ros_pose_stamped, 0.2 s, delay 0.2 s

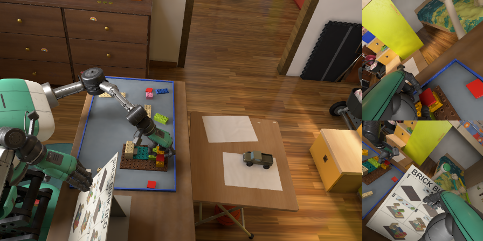R 423 -206 1032, 0 0 -100, 100 0 0, 96, tips 15 -12 123, 21 106 124, 4 106 125, -13 107 122, -28 104 102. L 702 50 832, -1 -3 -100, -100 9 0, 16, tips 17 -25 107, 17 -67 108, 6 -45 62, -10 -43 56, -22 -42 51. Base. Camera 648 -717 1821, 10 70 -71, 99 -3 11
right_pose: {position: {x: 0.4234, y: -0.2062, z: 1.0321}, orientation: {x: -0.707, y: -0.707, z: 0.000, w: 0.001}}
right_gripper: {position: 0.0960}
right_thumb: {thumb_x: 0.0149, thumb_y: -0.0120, thumb_z: 0.1231}
right_index: {index_x: 0.0211, index_y: 0.1056, index_z: 0.1242}
right_middle: {middle_x: 0.0039, middle_y: 0.1063, middle_z: 0.1253}
right_ring: {ring_x: -0.0125, ring_y: 0.1067, ring_z: 0.1216}
right_little: {little_x: -0.0281, little_y: 0.1044, little_z: 0.1022}
left_pose: {position: {x: 0.7021, y: 0.0496, z: 0.8318}, orientation: {x: 0.675, y: -0.738, z: 0.011, w: 0.014}}
left_gripper: {position: 0.0159}
left_thumb: {thumb_x: 0.0174, thumb_y: -0.0247, thumb_z: 0.1072}
left_index: {index_x: 0.0172, index_y: -0.0665, index_z: 0.1082}
left_middle: {middle_x: 0.0062, middle_y: -0.0447, middle_z: 0.0623}
left_ring: {ring_x: -0.0100, ring_y: -0.0433, ring_z: 0.0556}
left_little: {little_x: -0.0219, little_y: -0.0421, little_z: 0.0509}
base: {forward: 0.0000, left: 0.0000, turn_left: 0.000}

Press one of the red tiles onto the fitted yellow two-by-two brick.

right_pose: {position: {x: 0.4231, y: -0.2061, z: 1.0324}, orientation: {x: -0.707, y: -0.707, z: 0.000, w: 0.000}}
left_pose: {position: {x: 0.7035, y: 0.0512, z: 0.8229}, orientation: {x: 0.679, y: -0.734, z: 0.011, w: 0.010}}
left_gripper: {position: 0.0008}
left_thumb: {thumb_x: 0.0170, thumb_y: -0.0326, thumb_z: 0.1032}
left_index: {index_x: 0.0186, index_y: -0.0579, index_z: 0.1046}
left_middle: {middle_x: 0.0062, middle_y: -0.0447, middle_z: 0.0622}
left_ring: {ring_x: -0.0101, ring_y: -0.0436, ring_z: 0.0553}
left_little: {little_x: -0.0213, little_y: -0.0417, little_z: 0.0509}
base: {forward: 0.0001, left: 0.0000, turn_left: 0.000}
